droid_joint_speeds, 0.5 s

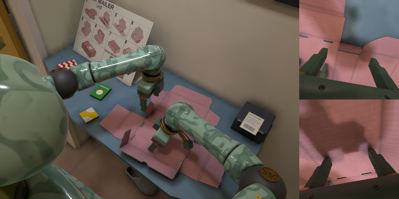R joints 79 17 -94 84 104 -73 -6, 477 12 17, 0 33 -94, -100 -2 0, 75. L joints 75 13 -63 63 104 -123 -3, 574 106 89, 0 -1 -100, 100 2 0, 85. Torso joints 368. Base. Camera 49 -194 761, 58 34 -74, 53 -85 3

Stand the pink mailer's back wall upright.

[0.00, 0.00, 0.00, 0.00, 0.00, 0.00, 0.00, 0.32, -0.16, -0.03, 0.00, -0.09, -0.26, 0.24, -0.20, 0.23, 0.000, 0.000, 0.000, 0.000]
